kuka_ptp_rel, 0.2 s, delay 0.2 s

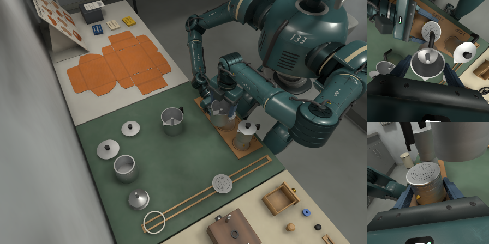R joints 33 49 -77 113 -63 31 -83, 284 2 821, -11 93 -34, 99 12 0, 73. L joints 102 20 -100 116 98 -80 108, 343 22 962, 0 0 -100, -25 97 0, 79. Torso joints 383. Base. Camera 750 447 1674, -28 -50 -82, -87 49 0

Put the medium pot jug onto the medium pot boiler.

R: GRIP(63.6)
L: PTP_REL {A1 -1.32, A2 -0.84, A3 0.26, A4 1.07, A5 0.85, A6 0.60, A7 1.78}
L: GRIP(69.4)
